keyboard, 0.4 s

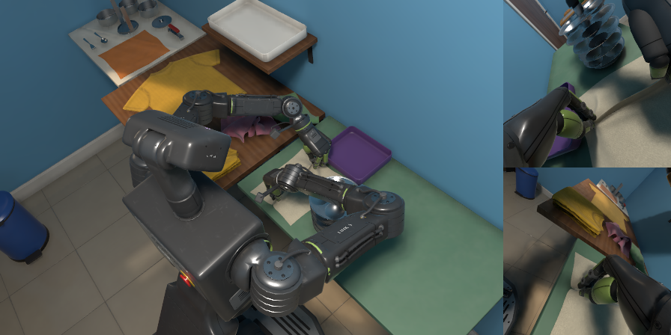R -127 1154 801, 0 100 0, -52 0 85, 0, tips 15 38 126, 24 47 125, 7 49 126, -10 41 57, -22 41 52. L 14 1153 914, -1 100 -1, -71 0 71, 0, tips 15 -38 125, 25 -48 125, 6 -48 125, -10 -41 57, -21 -40 52. Base. Camera 1182, -14 77 62, 98 18 0

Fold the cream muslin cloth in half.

R> d4 r66 s3 ring 0 3 -2 little -1 1 -1 L> d2 r68 s4 ring -1 -1 -1 little 0 -1 -1
